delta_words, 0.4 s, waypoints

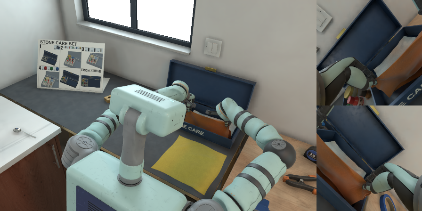R 344 739 917, 7 99 11, 52 -14 84, 0, tips 13 33 105, 18 42 106, 4 40 105. L 179 736 1028, 7 99 12, -52 14 -84, 0, tips 14 -30 105, 18 -41 105, 4 -38 104. Base. Camera 849, 2 57 82, 100 -3 0

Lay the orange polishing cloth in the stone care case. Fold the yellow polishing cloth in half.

R right 19 down 40 away 30 tipaway 0 open 1t505539475i497474485m501487492 L right 19 down 41 away 31t505461477i496527483m500511493 B500500500
